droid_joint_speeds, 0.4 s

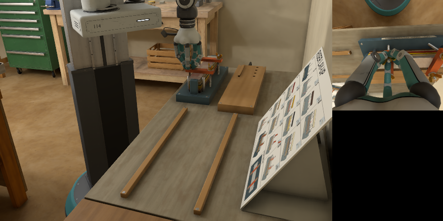R joints -48 24 137 0 19 -29, 293 260 86, 0 0 -100, 22 98 0, 18, tips 0 -8 148, 12 -2 148, 12 17 147, -13 18 147, -13 -3 148. Torso joints 815. Camera 1382 -328 491, -82 37 -44, 43 90 -5

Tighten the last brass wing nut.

[0.00, 0.00, 0.00, 0.00, 0.00, 0.00, 0.99, 0.000, 0.024, -0.014, -0.027, 0.009, -0.020, -0.019, -0.025, -0.014, 0.019, -0.025, -0.016, 0.036, 0.011, -0.020, 0.000]
